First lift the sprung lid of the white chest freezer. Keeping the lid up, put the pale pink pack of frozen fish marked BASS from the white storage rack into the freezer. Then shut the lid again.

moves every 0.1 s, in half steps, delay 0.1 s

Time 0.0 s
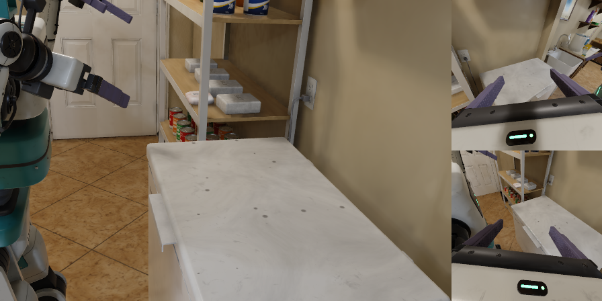C524 R442564455525549583594509466128e410601377 L424548597583533456466468412128e349598630

hold
R500504500 L500504500
R500512500e500512500 L500512500e500512500
R500524500e500524498 L500524500e500524502
R500534500e500534498 L500534500e500534502
R500544500e500544502 L500544500e500544498
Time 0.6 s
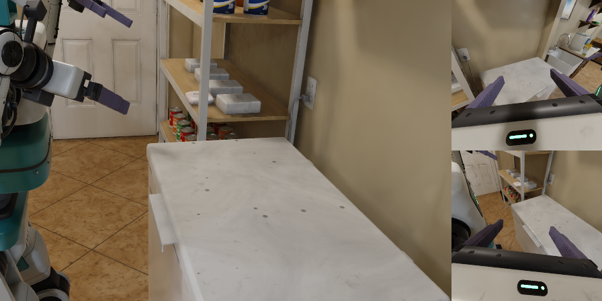C524 R442567455525549583594509466128e410604377 L424551597583533456466468412128e349601630

R500554500e496554507 L500554500e501554494
R500548500e497550503 L500548500e501550496
R500540500e500540500 L500540500e500540500
R500538500e500538500 L500538500e500538500
R500538500e500536500 L500538500e500536500
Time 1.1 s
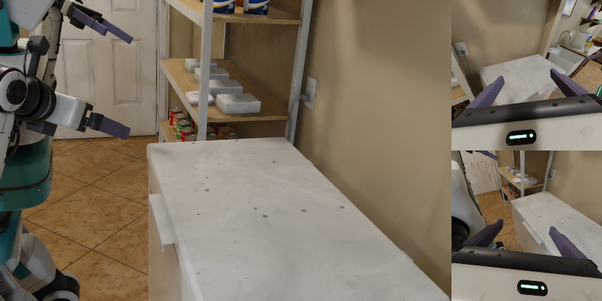C524 R442581455525549583594509466128e410617378 L424565597583533456466469412128e350614630

R500538500e500538500 L500538500e500538500
R500536500e500536498 L500536500e500536502
R500538500e500538498 L500538500e500538502
R500540500e502540499 L500540500e500538502
R500542500e502542500 L500542500e500542500
